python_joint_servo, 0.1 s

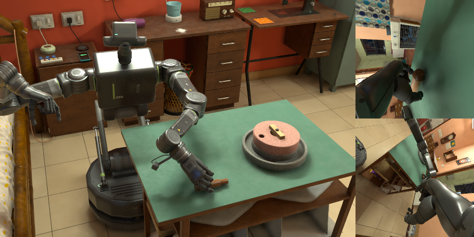R joints 95 73 -29 97 -60 98 121, 471 -357 201, 40 6 -91, 1 100 7, 50, tips 15 2 124, 15 91 125, 6 43 74, -10 40 66, -21 39 60. L joints 107 7 -83 47 30 -89 27, 772 194 19, -5 68 -73, -100 -7 1, 31, tips 15 -15 124, 15 -78 125, 6 -43 75, -10 -40 66, -22 -39 60. Torso joints 91. Base. Camera 1771 -213 1015, -80 23 -55, 26 96 2
right.servo_j([1.661, 1.270, -0.505, 1.700, -1.044, 1.709, 2.104])
right.gripper.move(0.050)
right.move_thumb(0.015, 0.002, 0.124)
right.move_index(0.015, 0.091, 0.125)
right.move_middle(0.006, 0.043, 0.074)
right.move_ring(-0.010, 0.040, 0.066)
right.move_little(-0.021, 0.039, 0.060)
left.servo_j([1.872, 0.126, -1.447, 0.824, 0.530, -1.551, 0.475])
left.gripper.move(0.031)
left.move_thumb(0.015, -0.015, 0.124)
left.move_index(0.015, -0.078, 0.125)
left.move_middle(0.006, -0.043, 0.075)
left.move_ring(-0.010, -0.040, 0.066)
left.move_little(-0.022, -0.039, 0.060)
torso.move(0.091)
base.move(0.000, 0.000, 0.000)

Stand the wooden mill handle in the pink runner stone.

right.move_thumb(0.015, 0.003, 0.125)
right.move_ring(-0.010, 0.040, 0.065)
left.servo_j([1.872, 0.124, -1.447, 0.821, 0.530, -1.549, 0.474])
left.gripper.move(0.028)
left.move_thumb(0.015, -0.018, 0.124)
left.move_index(0.015, -0.075, 0.125)
left.move_little(-0.021, -0.039, 0.060)
